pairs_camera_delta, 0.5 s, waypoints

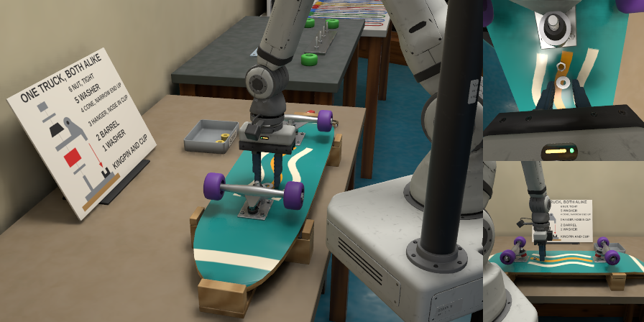R 56 39 1275, 2 90 43, -96 -10 26, 31. Base. Camera 1489, -3 -90 -43

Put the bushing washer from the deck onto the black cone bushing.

position x=+0 y=+5 z=+2 rotation rx=+0.2 ry=+0.0 rz=+0.1 | base forward=+0 left=+0 turn_left=+0.0
